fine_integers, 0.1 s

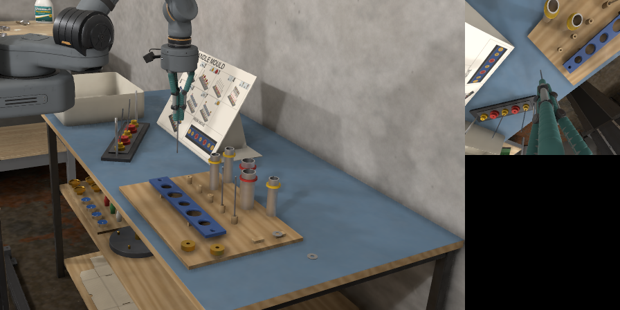R 468 27 175, 0 0 -100, -4 -100 0, 2. Base. Camera -215 -1425 693, 48 80 -37, 87 -50 5
46825,2653,17547,-31408,570,66,235,0,0,0

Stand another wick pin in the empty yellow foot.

47117,8104,17647,-31359,549,61,2,0,-4,0
